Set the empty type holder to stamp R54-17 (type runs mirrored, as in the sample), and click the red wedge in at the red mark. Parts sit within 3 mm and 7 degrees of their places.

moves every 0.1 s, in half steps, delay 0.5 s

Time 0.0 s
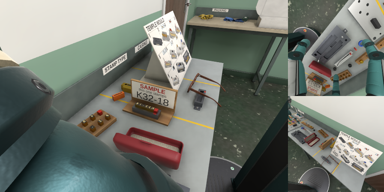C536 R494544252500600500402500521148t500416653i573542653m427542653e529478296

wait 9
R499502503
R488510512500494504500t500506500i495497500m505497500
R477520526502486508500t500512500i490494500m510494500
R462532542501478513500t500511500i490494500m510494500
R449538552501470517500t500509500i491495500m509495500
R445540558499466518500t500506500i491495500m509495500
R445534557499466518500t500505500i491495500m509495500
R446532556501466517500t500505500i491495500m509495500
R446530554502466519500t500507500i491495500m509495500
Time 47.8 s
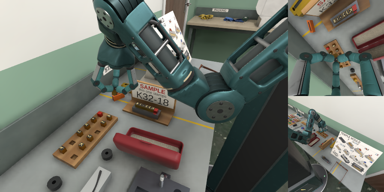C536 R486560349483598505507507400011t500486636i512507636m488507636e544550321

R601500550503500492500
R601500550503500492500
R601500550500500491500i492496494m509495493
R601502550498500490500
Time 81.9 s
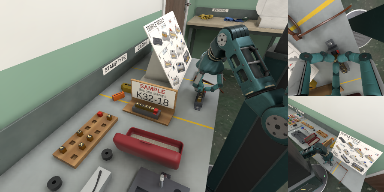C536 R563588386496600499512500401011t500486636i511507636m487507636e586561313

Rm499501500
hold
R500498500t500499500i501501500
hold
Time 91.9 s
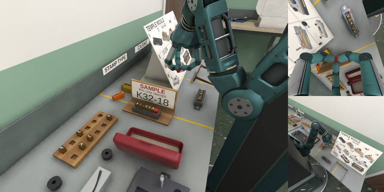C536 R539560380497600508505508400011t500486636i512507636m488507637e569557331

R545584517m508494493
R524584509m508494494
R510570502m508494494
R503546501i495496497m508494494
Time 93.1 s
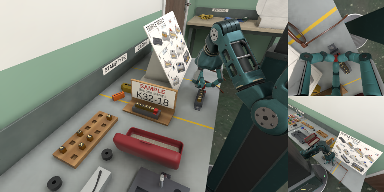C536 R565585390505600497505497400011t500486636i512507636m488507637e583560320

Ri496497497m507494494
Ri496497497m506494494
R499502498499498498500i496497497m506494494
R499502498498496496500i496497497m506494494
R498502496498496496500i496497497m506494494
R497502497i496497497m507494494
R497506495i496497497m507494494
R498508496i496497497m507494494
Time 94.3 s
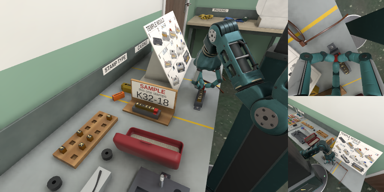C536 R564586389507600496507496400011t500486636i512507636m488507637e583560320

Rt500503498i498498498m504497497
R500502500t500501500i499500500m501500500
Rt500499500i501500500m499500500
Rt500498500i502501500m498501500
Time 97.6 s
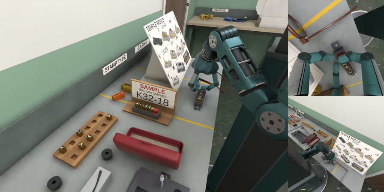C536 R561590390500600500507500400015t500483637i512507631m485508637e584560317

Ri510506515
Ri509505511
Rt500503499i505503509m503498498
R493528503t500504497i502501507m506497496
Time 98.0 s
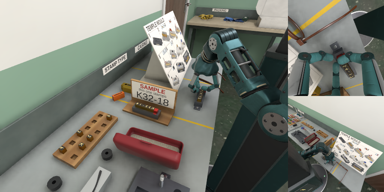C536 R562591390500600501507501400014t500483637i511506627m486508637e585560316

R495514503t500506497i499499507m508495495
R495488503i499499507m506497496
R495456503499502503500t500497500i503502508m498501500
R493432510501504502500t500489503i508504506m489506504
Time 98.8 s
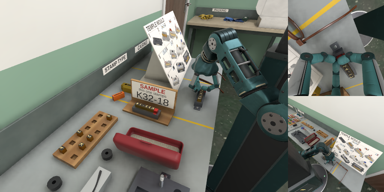C536 R561590390500600500507500400005t500489633i512507630m493504632e584561317

R493492523
R498496510
hold
R501500502
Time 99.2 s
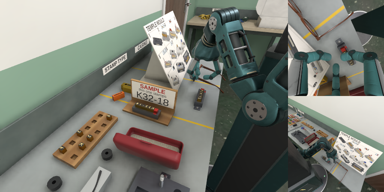C536 R560575395500600500502500400030t500477636i520512636m480511636e579559331

hold
hold
hold
hold
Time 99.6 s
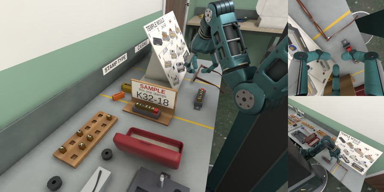C536 R558573399500600500502500400031t500476636i521512636m479512636e577558335

R508500518500504500500
R518502543500506500500
R528504569500506500500
R532508584500506500500
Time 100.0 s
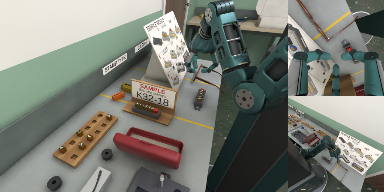C536 R558573400500600500502500400031t500476636i521512636m479512636e577558335

R538514591
R536524587
R528534564
R516540539
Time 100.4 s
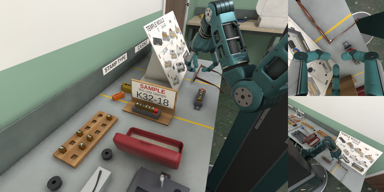C536 R561573405500600500499500400031t500476636i521512636m479512636e577556340

R506542517
R502542504
R499538498
R499530498
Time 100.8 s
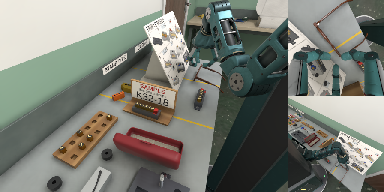C536 R568577423500600499497499400031t500476636i521512636m479512636e579552350

R500522500
R500514500
hold
hold
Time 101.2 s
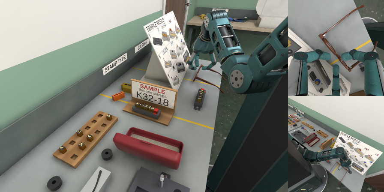C536 R569586426500600500497500400031t500476636i521512636m479512636e580553349

hold
Rt500506500i496498500m504498500
hold
Rt500505500m504497500
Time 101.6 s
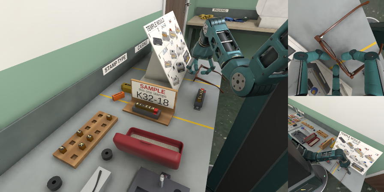C536 R569589426500600500497500400031t500476636i521512636m479512636e580554348

Rt500504500i496498500m504497500
Ri496498500m504497500
Rt500503500m504497500
Rt500504500i496498500m504497500
Rt500504500i496498500m504497500
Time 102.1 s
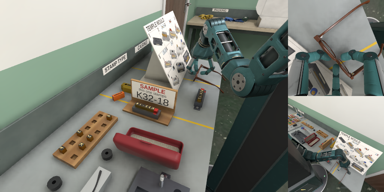C536 R569590426500600500497500400024t500481636i518510636m482510636e580554347

Rt500505500i501500500m505497500
Rt500505500m505497500
Rt500506499m505497500
Rt500506499m505497500
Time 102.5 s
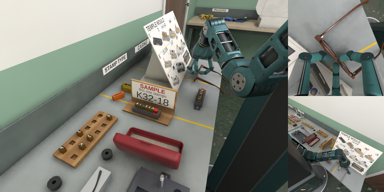C536 R569590426500600500497500400016t500484637i514508636m486508637e580554347

Rt500506499
Rt500502498i496498498m502499497
Rt500503496i493496496m505497495
Rt500505495i492495495m507496493
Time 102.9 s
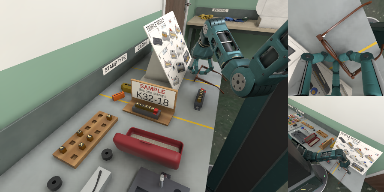C536 R569589426500600500497500400008t500489637i515509637m492504637e580554347

Rt500504496i494497496m505497495
Rt500503498i496498498m504498497
Rm504498497
Rt500503498
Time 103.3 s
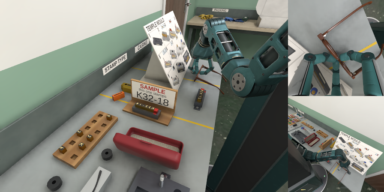C536 R569590426500600500497500400005t500492638i515509636m494503637e580554347

hold
R499498498
R498494496
R494492487
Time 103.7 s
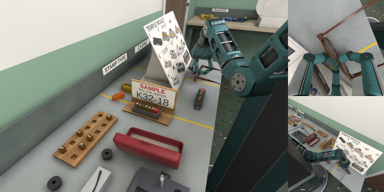C536 R569590426500600500497500400003t500492636i513508635m494503636e580554347

R486492475
R481496463502500504500
R476498454502500510500
R476500454505500515500
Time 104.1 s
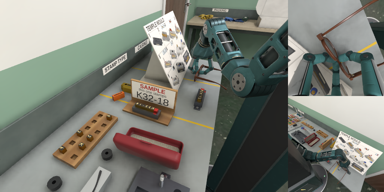C536 R569589426500600500497500400003t500492636i513508635m494503636e580554347

R479502459506500513500
R484504470505500511500
R490506483
R496508491500500504500
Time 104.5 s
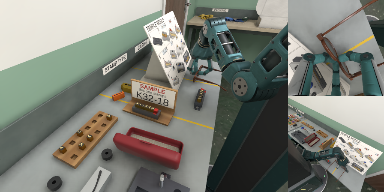C536 R566588421498600501497501400003t500492636i513508635m494503636e579555344

R499506498
R500504500
hold
hold
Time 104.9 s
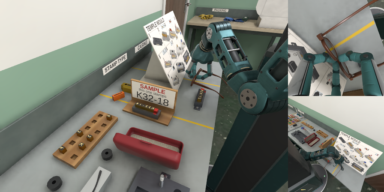C536 R562589413489599505497505400003t500492636i513508635m494503636e581558334

Rt500501498i497498498m503498497
Rt500496499i500500499m497502499
Rt500490500i503502501m490506500
Rt500489501i504503502m488507501
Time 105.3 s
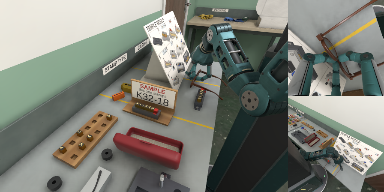C536 R562590413488599505497504400003t500492636i513508635m494503636e581558333

Rt500491501i505503501m489506501
Rt500496500i503502500m495503500
Ri501501500m498501500
hold
R502496499
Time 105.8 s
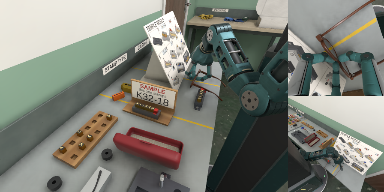C536 R562590413488599505497504400009t500488636i514508635m491505635e581558333

R502492499
R502480499t500499500i501500500m499500500
R504468498
R505450497t500496500i504502500m496502500
R507430497i503502500
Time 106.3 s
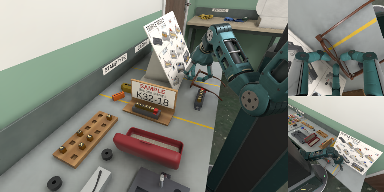C536 R562590413488599505497504400025t500479636i518511636m482510636e581558333

R512416497t500495500i504502500m496503500
R516412492t500495500i504503500m495503500
R518422492
R516438492t500496500i504502500m496502500
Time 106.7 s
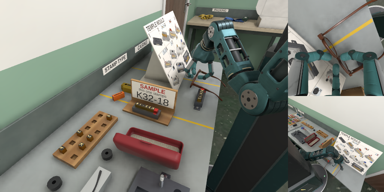C536 R562585412488599505497504400027t500478636i519511636m481511636e581558335

R511462495
R504482498i502501500
hold
R500500500
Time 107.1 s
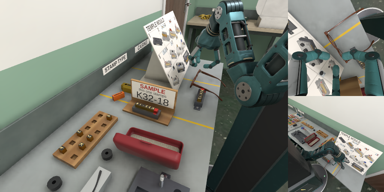C536 R565568411488599505496505400039t500472636i524514636m476514636e580555343

hold
hold
hold
hold
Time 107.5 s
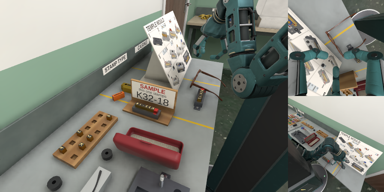C536 R567561410488599505497504400045t500469636i527515637m473515636e580554347

hold
hold
hold
hold
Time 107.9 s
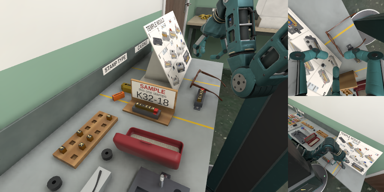C536 R567561410488599505497504400046t500469636i527516637m473516636e580554347

hold
hold
hold
hold
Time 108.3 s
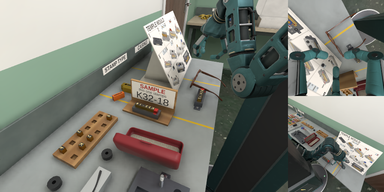C536 R567561410488599505497504400046t500469636i527516637m473516636e580554347

done
